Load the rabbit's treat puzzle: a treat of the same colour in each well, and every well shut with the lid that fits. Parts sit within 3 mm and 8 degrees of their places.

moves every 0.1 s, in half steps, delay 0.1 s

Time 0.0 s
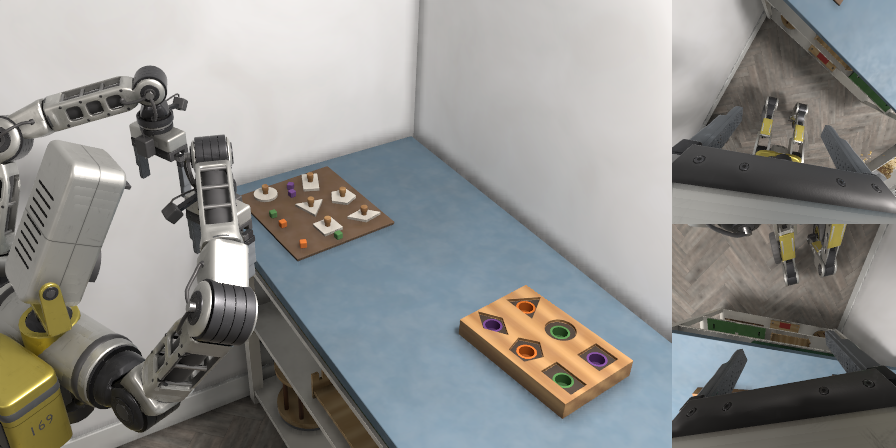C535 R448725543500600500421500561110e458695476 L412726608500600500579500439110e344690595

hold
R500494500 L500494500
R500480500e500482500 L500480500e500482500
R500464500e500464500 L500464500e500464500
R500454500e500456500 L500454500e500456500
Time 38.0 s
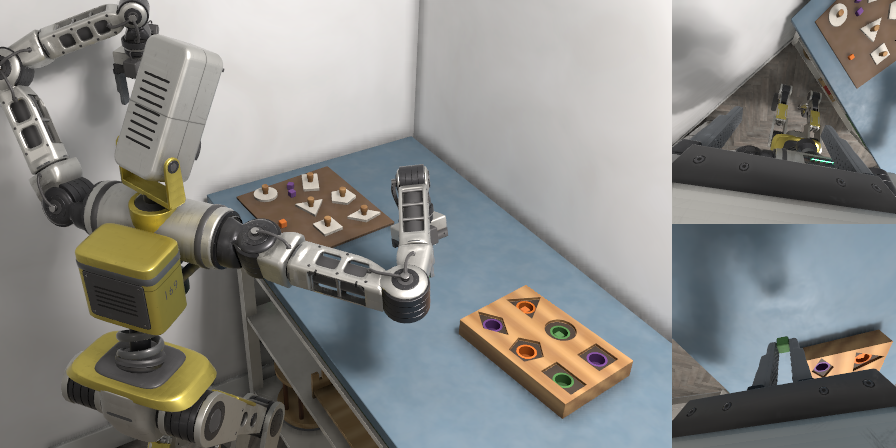C535 R545780597513596476585501552016e528742540 L396711664500600500592500461110e329681651

R575500422500496498500e471492451
R577500423e471478458 Le498498501
R577500423500498500500e477472467 Le500502502
R577500423500496500500e481480477
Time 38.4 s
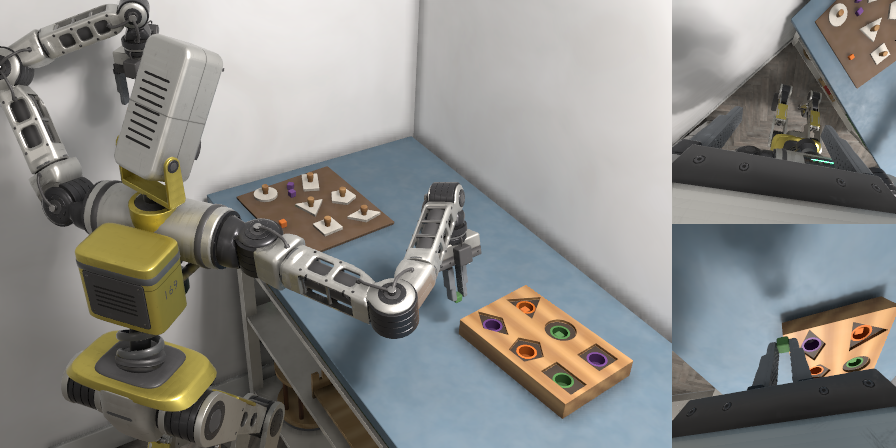C535 R564780578514596477584500554016e521739528 L396711664500600500592500461110e329681651

R577500423
R577500423499496498500
R577500425
R577500425
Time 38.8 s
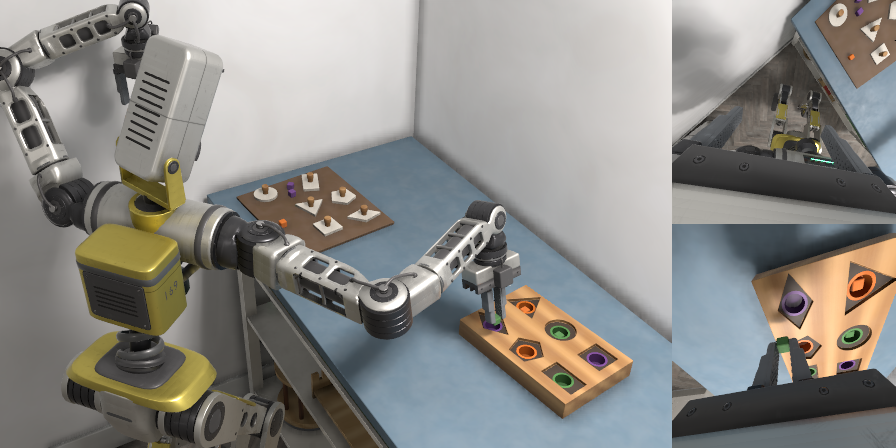C535 R578780563515596477583501555016e519737526 L396711664500600500592500461110e329682651

R577502425500498500500e511504515
R577504425e518508525
R571510431500498498500
R563516440
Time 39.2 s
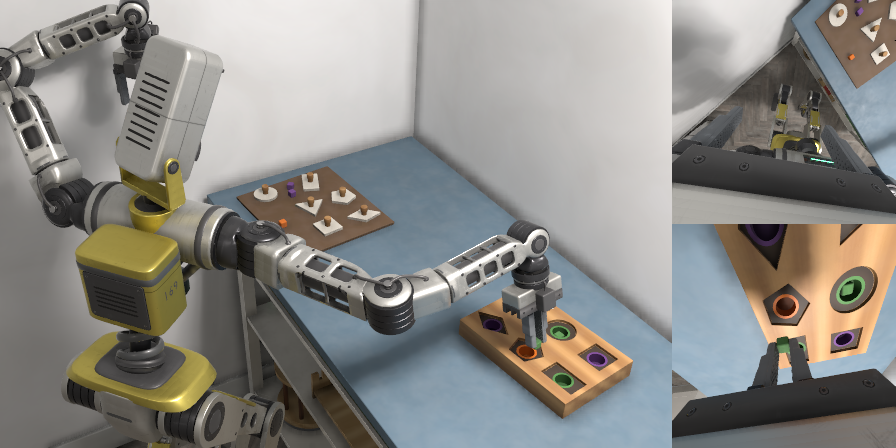C535 R597780544515596477583501556016e523738531 L396711664500600500592500461110e329682651

R543520459
R525524482
R511524497
R501522502
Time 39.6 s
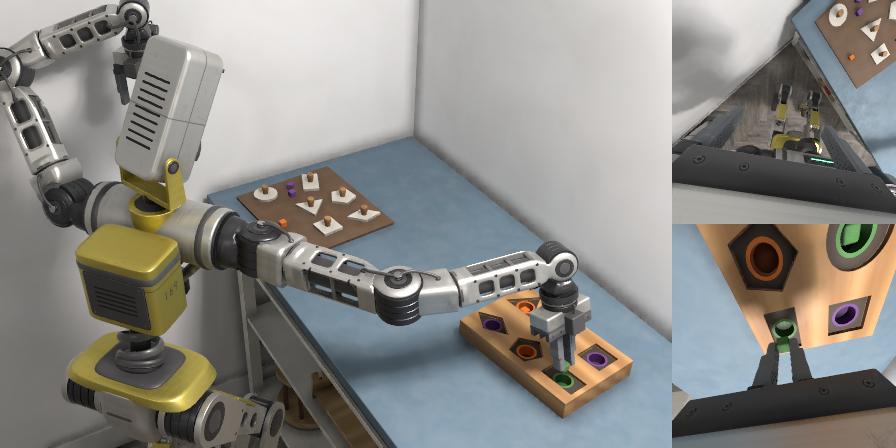C535 R605785536516596477582500557016e526738536 L396711664500600500592500461110e329682651

R500514502
hold
hold
hold
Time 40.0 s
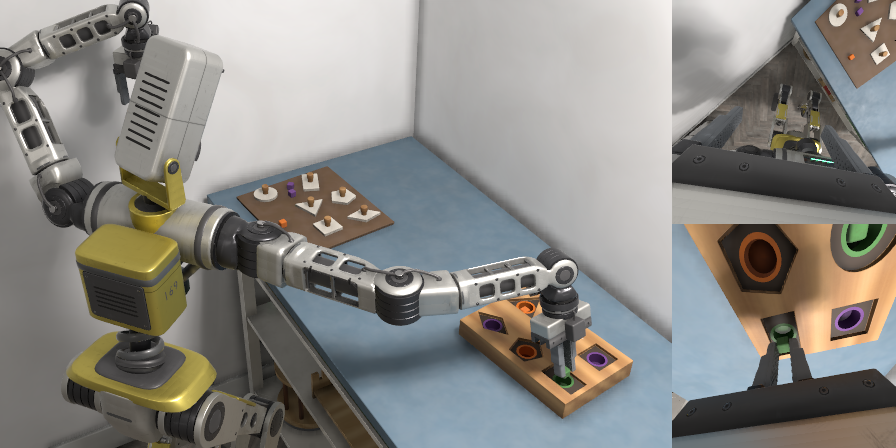C535 R605787536516596477582500557016e526738535 L396711664500600500592500461110e329682651

hold
R500506502500498502500
R501512502
R502518500500498500500
R500518500
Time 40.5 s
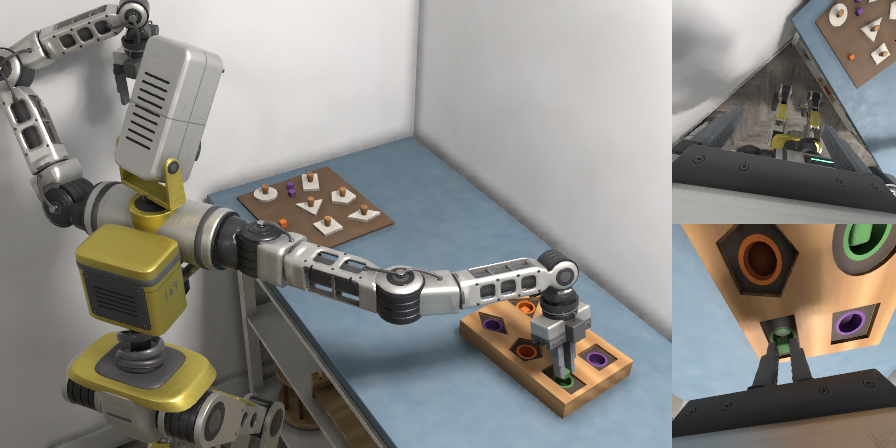C535 R605789536515596477582501558016e526738536 L396711664500600500592500461110e329682651

R498514500
R500510500500500500510
R500506500500500500504
hold
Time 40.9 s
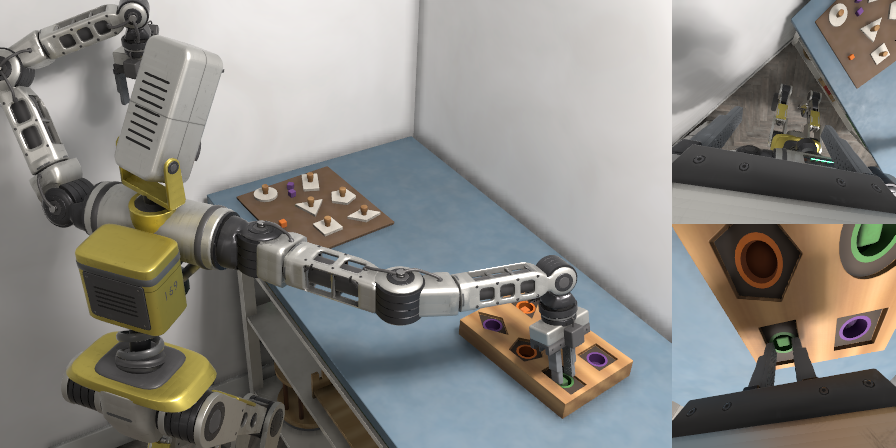C535 R605791536516596477581500558021e526738536 L396711664500600500592500461110e329682651

hold
hold
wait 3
R500478500
R497456505
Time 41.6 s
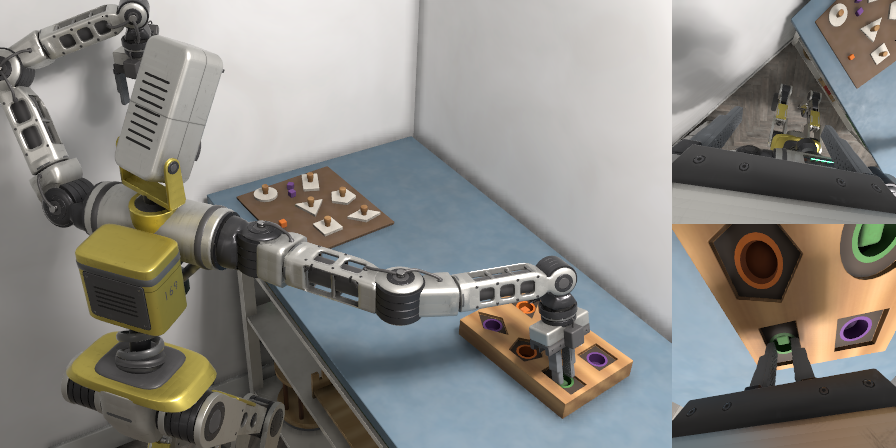C535 R605792536516596477581500558020e526738536 L396711664500600500592500461110e329682651

R476448523
R453450546e481498468
R437464562500498500500e474502463
R428484573502494500500e474502465
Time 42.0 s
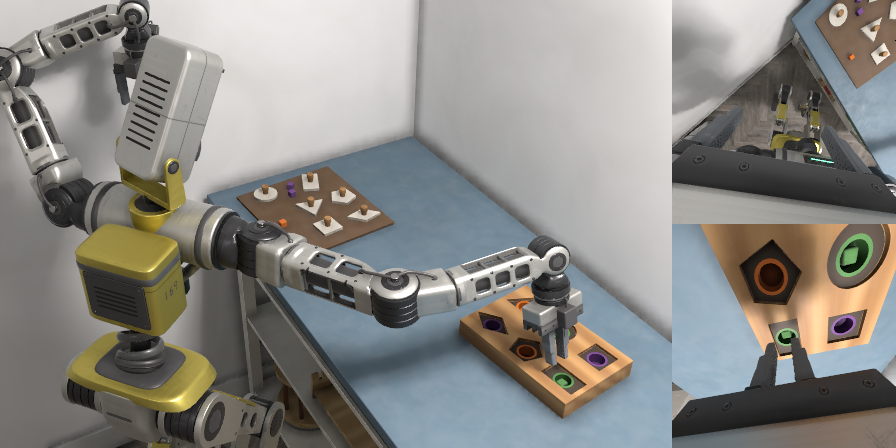C535 R598780543516596478581500558020e522738530 L396711664500600500592500461110e329682651

R423498577501486502500e475498469
R422502579503480505500e481504477
R422502579505476505500
R422502579505472505505
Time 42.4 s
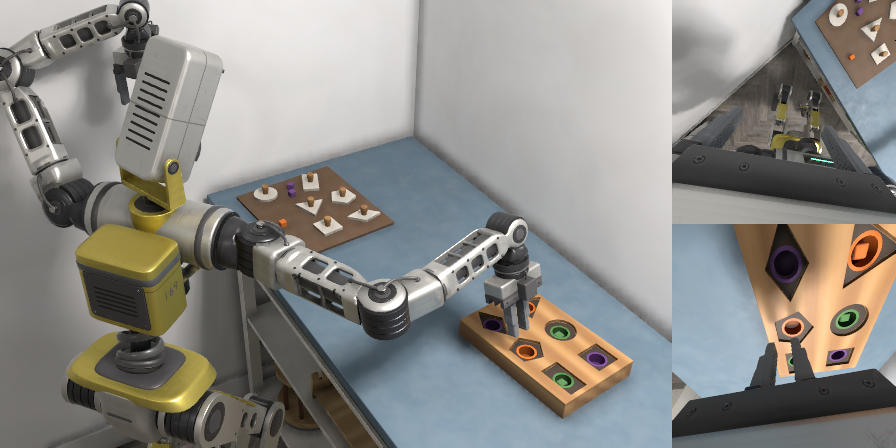C535 R582779560518597481574500567020e517738524 L396711664500600500592500461110e329681651

R420502579503470505500
R420502581504472507500
R422502581504472507500e510506511
R422502581504470507500e515508516
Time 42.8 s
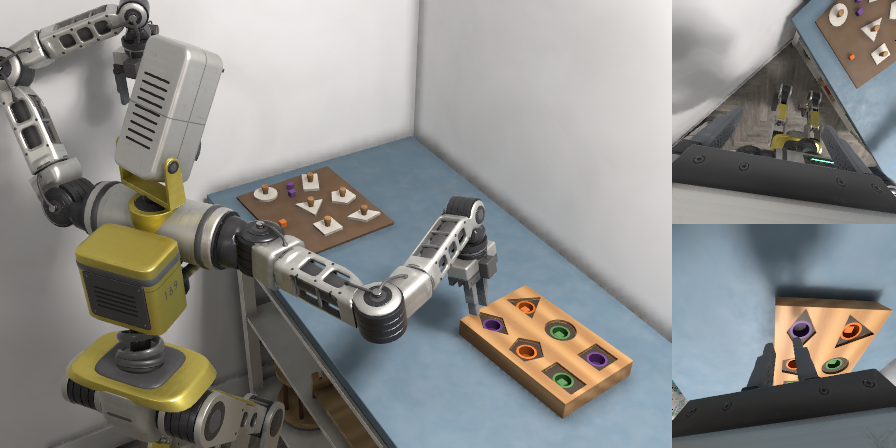C535 R567779575518597486560500580025e517737524 L396711664500600500592500461110e329681651

R422502581503470505500e519508521
R422502579503472505500
R422502579502472507500
R420502579502472507500
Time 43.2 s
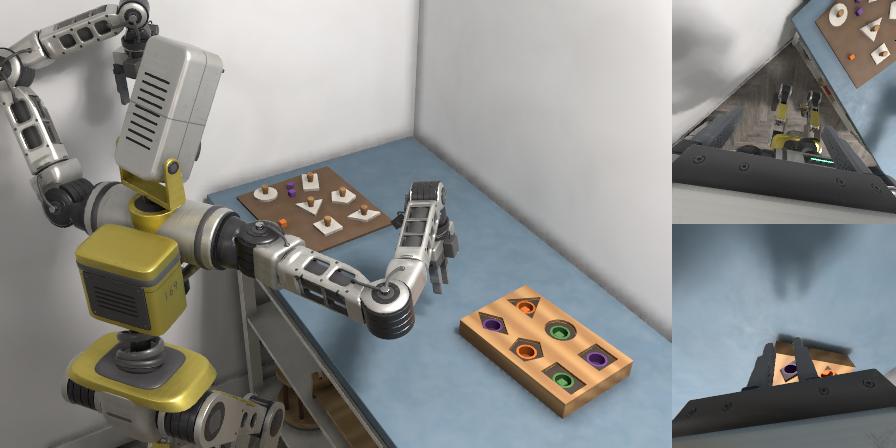C535 R550779592517598492541500591025e521739528 L396711664500600500592500461110e329682651

R421500577502472507500
R423500577502472507500
R423500577500472506500
R421500577500472506500
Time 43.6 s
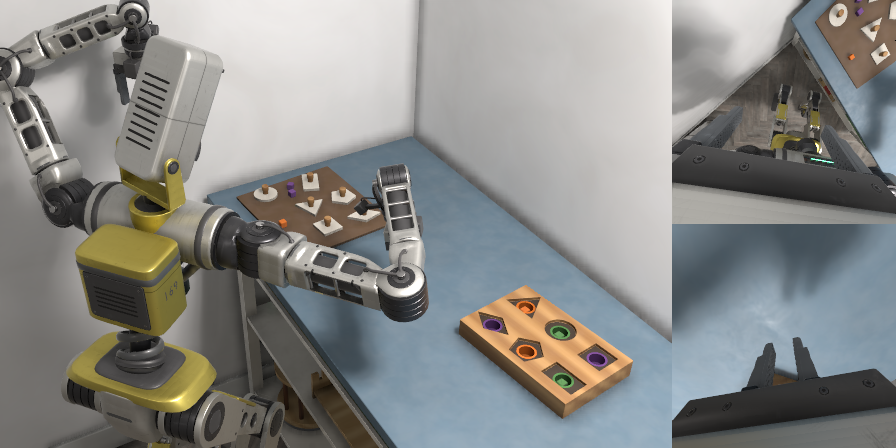C535 R533779609514599497521500598025e528739540 L396711664500600500592500461110e329682651

R421500577500472506500
R423502577500472506500
R423500577500472506500e516498601 Le498500500
R423500577500472506500e509494603
